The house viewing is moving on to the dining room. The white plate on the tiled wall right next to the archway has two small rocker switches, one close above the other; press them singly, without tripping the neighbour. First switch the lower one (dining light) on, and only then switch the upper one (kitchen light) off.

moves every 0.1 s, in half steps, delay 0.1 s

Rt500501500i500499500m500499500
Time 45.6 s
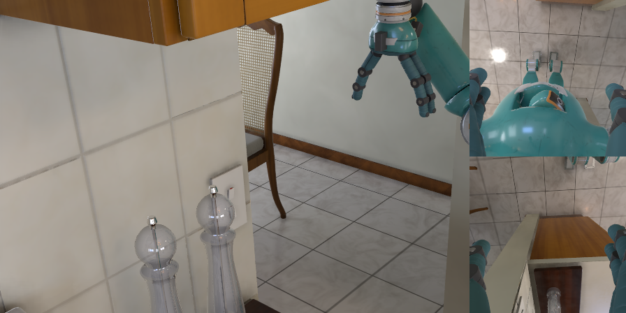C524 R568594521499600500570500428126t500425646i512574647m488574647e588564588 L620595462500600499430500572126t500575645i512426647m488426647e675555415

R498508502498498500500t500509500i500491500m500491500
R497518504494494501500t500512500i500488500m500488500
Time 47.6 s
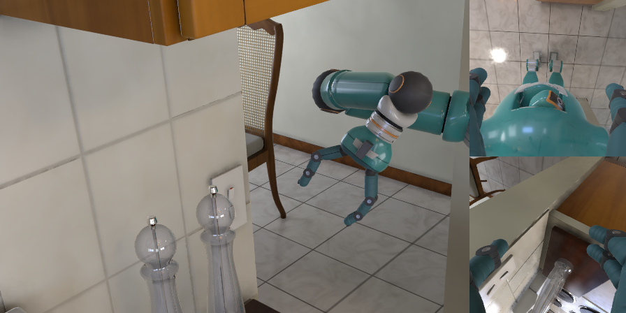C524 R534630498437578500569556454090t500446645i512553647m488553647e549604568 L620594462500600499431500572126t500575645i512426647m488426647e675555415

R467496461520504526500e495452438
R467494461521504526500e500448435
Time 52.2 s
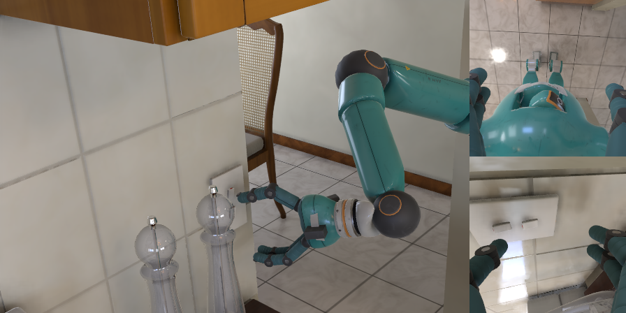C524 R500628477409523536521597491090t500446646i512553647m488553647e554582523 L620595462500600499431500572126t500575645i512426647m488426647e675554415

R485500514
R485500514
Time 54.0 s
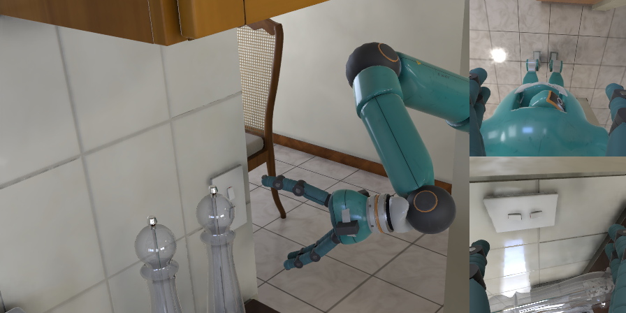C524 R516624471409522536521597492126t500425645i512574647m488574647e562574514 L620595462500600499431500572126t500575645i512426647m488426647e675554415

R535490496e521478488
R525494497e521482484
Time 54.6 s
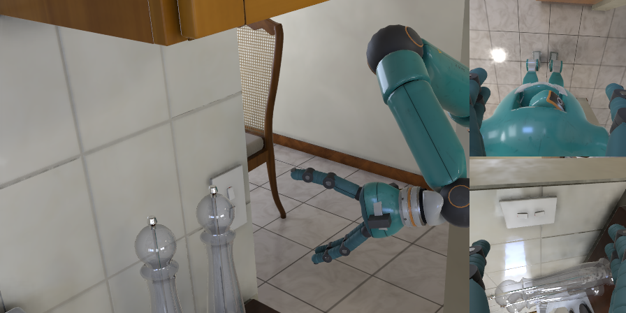C524 R525622470409522536521597492126t500425645i512574647m488574647e566569511 L620594462500600499431500572126t500575645i512426647m488426647e675554415

R500500500
hold
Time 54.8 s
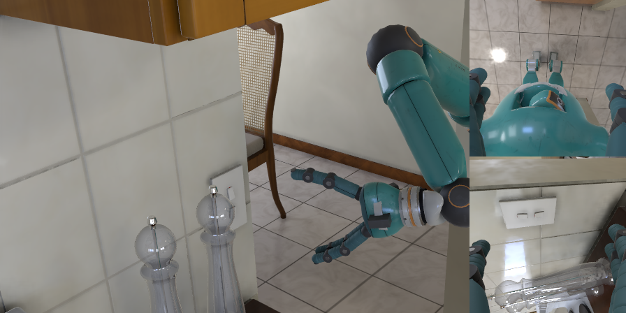C524 R524622470409523536521597492126t500425645i512574647m488574647e566569511 L620595462500600499431500572126t500575645i512426647m488426647e675554415

hold
hold
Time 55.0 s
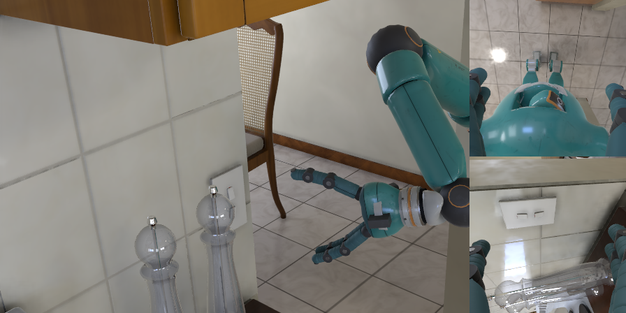C524 R525622470409523536521597492126t500425645i512574647m488574647e566569511 L620595462500600499431500572126t500575645i512426647m488426647e675554415

hold
hold
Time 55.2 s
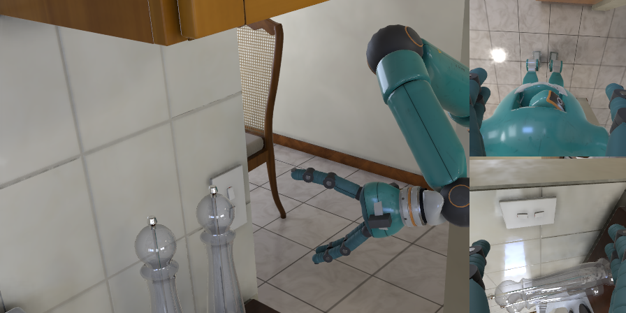C524 R525622470409523536521597492126t500425645i512574647m488574647e566569511 L620595462500600499431500572126t500575645i512426647m488426647e675554415

hold
hold
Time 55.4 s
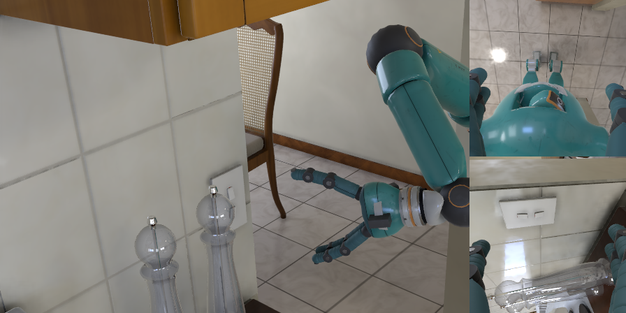C524 R525622470409523536521597492126t500425645i512574647m488574647e566569511 L620595462500600499431500572126t500575645i512426647m488426647e675554415

hold
hold
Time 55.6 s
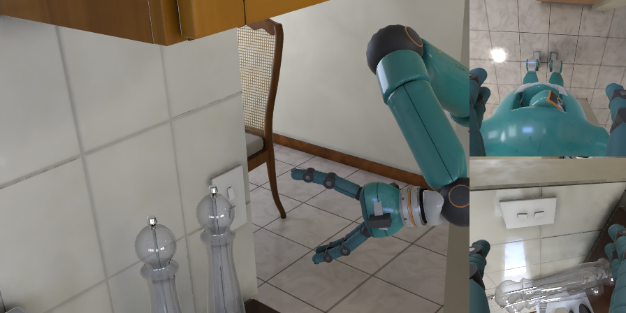C524 R525622470409523536521597492126t500425645i512574647m488574647e566569511 L620595462500600499431500572126t500575645i512426647m488426647e675554415

done
